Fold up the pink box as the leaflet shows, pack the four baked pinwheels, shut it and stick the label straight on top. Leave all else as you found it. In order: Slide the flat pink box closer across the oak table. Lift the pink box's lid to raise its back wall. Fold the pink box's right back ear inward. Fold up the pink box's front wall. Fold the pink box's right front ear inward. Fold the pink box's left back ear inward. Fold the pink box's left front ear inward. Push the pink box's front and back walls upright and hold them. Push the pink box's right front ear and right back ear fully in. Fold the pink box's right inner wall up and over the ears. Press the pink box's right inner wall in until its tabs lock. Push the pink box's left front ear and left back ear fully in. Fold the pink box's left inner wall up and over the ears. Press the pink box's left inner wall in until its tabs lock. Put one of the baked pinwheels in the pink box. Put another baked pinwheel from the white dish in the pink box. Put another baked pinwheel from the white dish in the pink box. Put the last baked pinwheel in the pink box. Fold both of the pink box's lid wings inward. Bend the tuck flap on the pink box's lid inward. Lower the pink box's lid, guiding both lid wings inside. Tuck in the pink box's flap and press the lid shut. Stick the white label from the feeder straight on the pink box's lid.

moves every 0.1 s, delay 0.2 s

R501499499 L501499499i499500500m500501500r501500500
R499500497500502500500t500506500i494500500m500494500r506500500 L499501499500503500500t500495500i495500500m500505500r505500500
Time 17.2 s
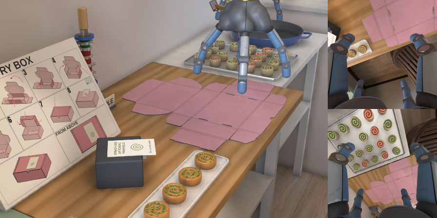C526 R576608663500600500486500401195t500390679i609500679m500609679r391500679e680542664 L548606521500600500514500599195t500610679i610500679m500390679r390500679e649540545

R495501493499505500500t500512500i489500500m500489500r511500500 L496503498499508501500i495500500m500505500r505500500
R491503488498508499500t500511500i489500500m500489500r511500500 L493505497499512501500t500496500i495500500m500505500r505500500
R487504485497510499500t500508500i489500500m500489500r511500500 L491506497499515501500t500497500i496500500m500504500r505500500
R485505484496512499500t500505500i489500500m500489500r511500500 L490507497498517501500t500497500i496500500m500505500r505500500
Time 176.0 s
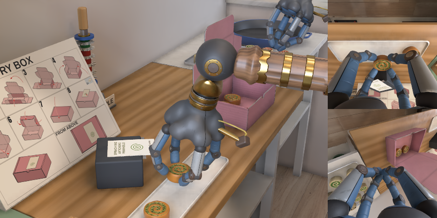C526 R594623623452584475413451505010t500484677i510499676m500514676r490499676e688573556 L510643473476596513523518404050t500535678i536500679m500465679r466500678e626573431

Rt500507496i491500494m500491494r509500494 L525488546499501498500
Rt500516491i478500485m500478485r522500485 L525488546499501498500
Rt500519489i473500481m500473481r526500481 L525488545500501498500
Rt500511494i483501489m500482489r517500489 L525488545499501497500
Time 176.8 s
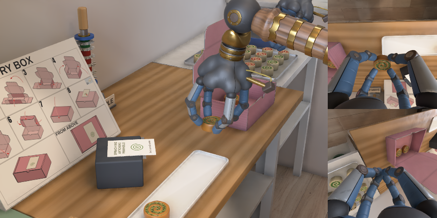C526 R594623623452584475413451505008t500485677i509499676m500513676r491499676e688573556 L532633513482598510523514404050t500535678i536500679m500465679r466500678e627574442

Ri500501500 L524491546498501497500
Rt500507497i491501495m500491495r509500495 L524491546498500497500
Rt500515491i479501486m500479486r521500486 L525491546498500496500e507494545
Rt500518488i474501480m500474480r526500480 L524492546498501496500e508491547
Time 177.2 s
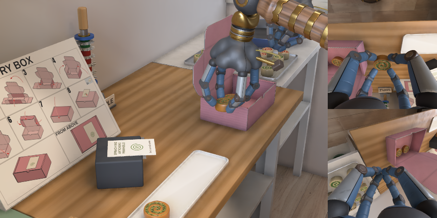C526 R594623624452584475413451505009t500485677i509500676m500513676r491499676e688573556 L542629534486599507522510403050t500535678i536500679m500465679r466500678e628573458

Rt500511493i483501488m500483488r517500488 L524494547498501496500e507489546
Rt500504497i493500495m500492495r507500495 L523495546498500496500e505487546
Rt500498501i502500501m500501501r498500501 L522496547498500496500e504485547
Rt500497501i503500501m499502501r498500501 L522498547497501495500e502481548
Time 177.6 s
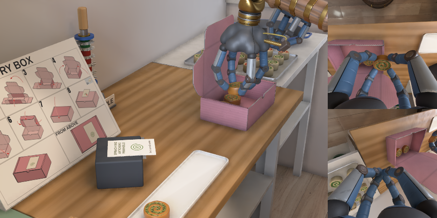C526 R594623624452584475413451505007t500486676i508499675m500512675r492499675e688573556 L554627557494600503522505403050t500535678i536500679m500465679r466500678e631568477

Ri502500501 L520502547496501494500e498477550
L518506546496500493500e493473551
Rt500507497i490500495m500491495r509501495 L512512538496500492500
Rt500516491i478500486m500479486r520501486 L506517528496501492500
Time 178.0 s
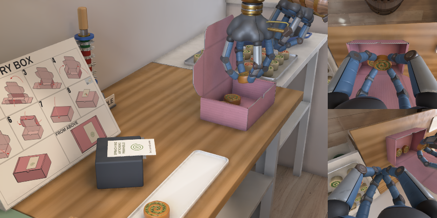C526 R594623624452584475413451505011t500483677i510499676m499514676r490499676e688573556 L563629578504600497522496402050t500535678i536500679m500465679r466500678e630559499

Rt500519488i473500481m500474481r525501481 L502512514498501495500
Rt500511493i483500489m500484489r516501489 L501503503
Rt500504498i492501496m500493496r507500496
Rt500498501i501501501m500501501r498500501
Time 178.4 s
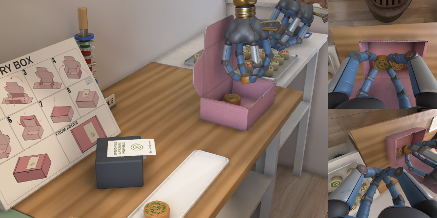C526 R594623624452584474413451505005t500487675i507500675m499512675r492499675e688573556 L564634584510599493520491403050t500535678i536500679m500465679r466500678e625551509

Rt500497501i502501501m501502501r497500501
Rr498500501
hold
Rt500507497i491501495m500490495r510500495 Li493501497m501506497r506501498
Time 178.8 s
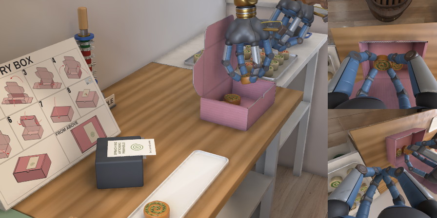C526 R594623624452584475413451505012t500484677i509500676m499515677r489499676e688573556 L564633584510599494520492402050t500535678i536500679m500465679r466500678e625552509

Rt500516492i479501486m500479486r523500486
Rt500519488i473501480m501473480r528500480
Rt500512493i482500488m501482488r519500488
Rt500505497i491500495m500491495r510501495 L500499499
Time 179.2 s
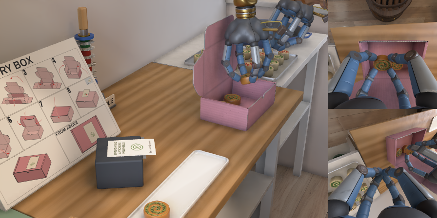C526 R594623624452584475413451505005t500488676i507500675m499512675r492500675e688573556 L564633584510599494520492402050t500535678i535500678m500465678r466501679e625552509

Rt500499500i500499500m500500501r501501500
Rt500497501i502499501m500502501r499501501
hold
Rm500499500
Rt500506497i492500495m500491495r508501495
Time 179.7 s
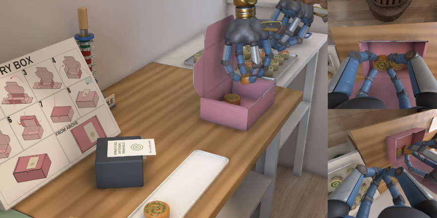C526 R594623624452584474413451505012t500484677i510500677m499515677r490500677e688573556 L564633584510599494520492402050t500535678i535500678m500465678r466501679e625552509

Rt500515492i480500487m499479487r519501487
Rt500520488i473500480m499473480r527501480
Rt500512493i482500488m500482488r518501488
Rt500505497i491500494m500491494r509501494
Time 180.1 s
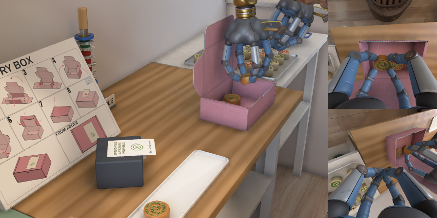C526 R594623624452584475413451505005t500488676i507500675m499512675r492500676e688573556 L564633584510599494520492402050t500535678i535500678m500465678r466501679e625552509

Rt500498500i500501500m501500500r500501500 L501504498
Rt500497501i502501501m500501501r498500501 L502512498
L502520497
Rm500499500 L502524497
Rt500506497i492501496m501491495r508500495 L503527497t500495498m501505499
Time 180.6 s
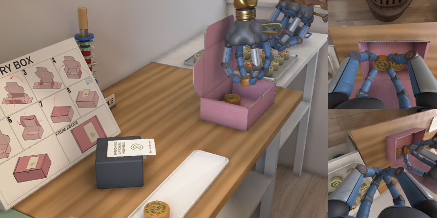C526 R594623624452584475413451505011t500484677i509500676m500515677r490500677e688573556 L564637583510599493520492402050t500535678i535500678m500465678r466501679e624552509

Rt500515492i481501487m501480486r519500487 L502527497
Rt500519488i474501480m501473479r526501480 L502522497
Rt500512493i483501488m500482488r517501488 L502516498
Rt500505497i492500495m500491495r508500495 L501511498
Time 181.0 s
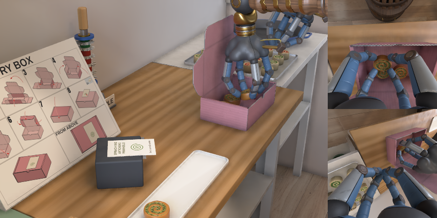C526 R594623624452584475413451505006t500487676i507500675m500513675r492500675e688573556 L565650583510599493520491402050t500535678i535500678m500465679r466500679e621551509

Rt500498501i501500501m500500501r499500501 L501507498
Rt500497501i503500501m500501501r498499501 L501504498
Ri502500501
hold
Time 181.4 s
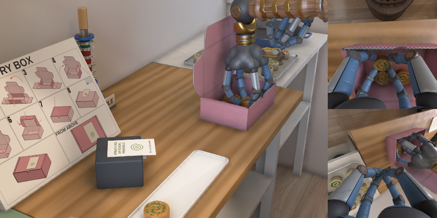C526 R594623623452584475413451505010t500485677i509500676m499515677r490500676e688573556 L565654583509599494521492402050t500535678i536501678m501466678r466501678e620551509

Rt500506497i492500496m500492495r507500496 Li492499497m499504499r505501499
Rt500514492i481500487m500480487r519500487
Rt500518488i475500481m500474481r525500481
Rt500511493i484500489m500483489r516500489
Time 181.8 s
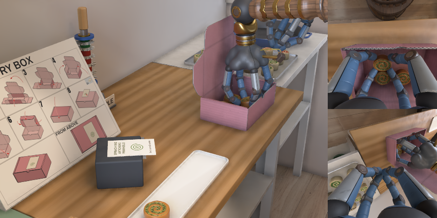C526 R594623624452584475413451505006t500487676i508500675m499513675r492499675e688573556 L565654583509599494521492402050t500535678i536501678m501466678r466501678e620551509

Rt500504498i493500496m500493496r507501496
Rt500497501i502500501m500502501r498501501
Rt500497501i503499502m500502501r497501502
hold
Rt500502499i498500499m500497499r502501499
Rt500511494i485500490m500485490r514501490
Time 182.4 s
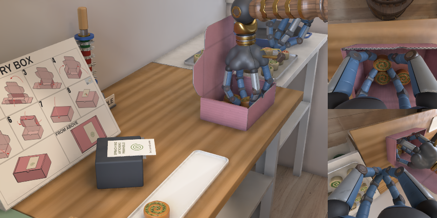C526 R594623624452584475413451505012t500484677i510499677m499515676r489500677e688573556 L565654583509599494521492402050t500535678i536501678m501466678r466501678e620551509

Rt500519489i474500481m500474482r525501481
Rt500514491i479500485m500479485r520501485
Rt500507496i488500493m500488493r511500493
Rt500501500i497500499m500497499r502500499
Rt500497501i503501502m501502502r497500502
Rt500497501
hold
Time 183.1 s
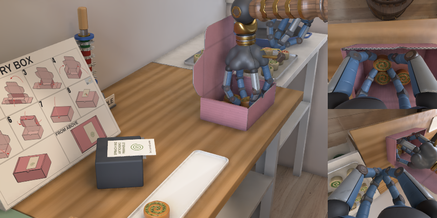C526 R594623624452584475413451505008t500486676i508500676m499513676r490500675e688573556 L565654583509599494521492402050t500535678i536501678m501466678r466501678e620551509

Rt500506497i491501495m500491495r508500496
Rt500515492i480501486m500479486r521500487
Rt500520488i473501479m500472479r527500480
Rt500514491i480501485m500479485r520500485 Li492498497m498504499
Rt500507496i489500493m500488493r511500493
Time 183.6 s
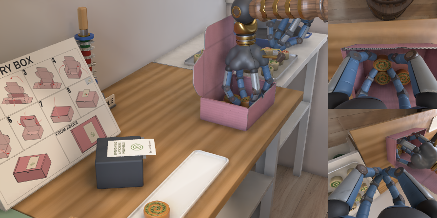C526 R594623624452584475413451505005t500488676i507500675m500512675r492500675e688573556 L565654583509599494521492402050t500535678i536501678m501466678r466501678e620551509

Rt500500499i498500499m500497499r503500499 Lt500496499i494499498m499503499r503500499
Rt500497502i503500502m500502502r497500502 Lt500499500i498500500m500501500r501500500
Rt500498501i503500501m499501501 Lt500501500i501501500m501500500r499500500
L501502498t500501500i501500500m500499500r499500500
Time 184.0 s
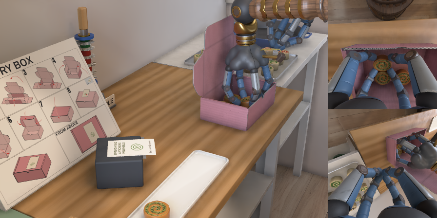C526 R594623624452584475413451505008t500486676i509500676m500513676r491500676e688573556 L565654583509599494520492402051t500536679i536500678m500465678r466501678e620551509

Rt500505497i494500496m500493495r506501496 Lt500502500i502500500m500498500r498500500
Rt500514492i481500488m500481487r518501488 Lt500502500i502500500m500497500r497500500
Rt500520487i472500479m500472479r527501479 Lt500506499i506499499m500492500r493500500
Rt500512493i482500488m500482488r517500488 Lt500506500i506499500r492499500
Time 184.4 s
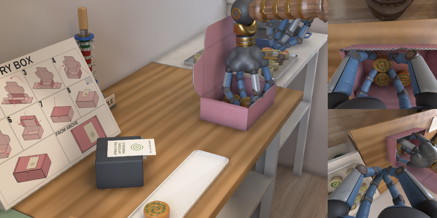C526 R594623624452584474413451505008t500486676i509500675m499513676r491500676e688573556 L565655582510599494520492402055t500538679i539501679m501464679r464501678e620551509

Rt500505497i491500495m500491495r509500495 Lm499494500
Rt500499500i500500501m500499500r500500501
Rt500497501i503499502m501502501r497500502 L500498499
Rm501501501 L500493499
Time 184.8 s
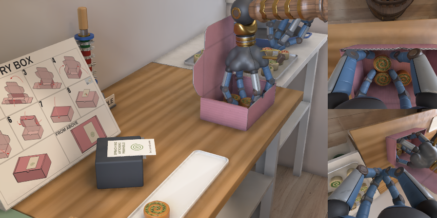C526 R594623624452584475413451505006t500487676i508500675m499513675r491500675e688573556 L565655582510599494520492402068t500544679i544500679m500456679r456500678e620551509

Ri501500500 L500485499
Rt500505497i494500496m500493496r506500496 L499475499e506499503
Rt500514492i481500487m500480487r519500487 L497467498e507499503
Rt500520487i472500479m500471479r528500479 L495466492
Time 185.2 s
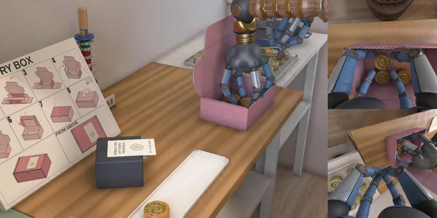C526 R594623624452584474413451505011t500484677i510500676m500515677r489499677e688573556 L565650583510599494520492402069t500544679i545500679m500455679r456500678e622552508

Rt500512493i481500488m500481488r518500488 L490472481
Rt500505497i490500494m500490494r509500494 L484484466500499500500
Rt500499500i499499500m500499500r500499500 L478494454500499501500
Rt500497501i502499501m499502501r498499501 L476498449500500501500
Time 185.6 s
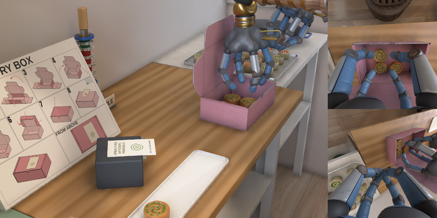C526 R594623624452584474413451505005t500487676i507499675m499512675r492499675e688573556 L562637578509599495521493402069t500544679i545500679m500455679r456500678e625556503

Ri502499501r498500501 L476498448500500501500e498514474
L476499449501500501500e498513475
Rt500501500m500499500 L477499450501500501500e497511475
Rt500510495i488499492m500487492r513500492 L477499450500499501500
